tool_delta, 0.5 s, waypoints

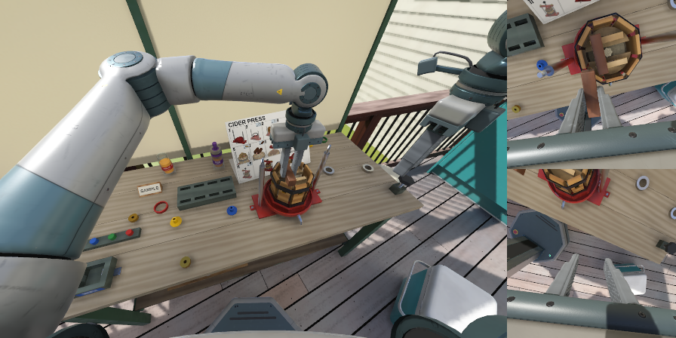R 372 288 288, 0 100 0, 86 0 51, 49. L 109 393 364, -1 100 -1, 99 1 17, 23. Base. Head -1 46. Camera 664, 0 72 69, 100 0 0

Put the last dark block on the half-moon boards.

R500500500500500500500 L569577536499501488477 B500500500
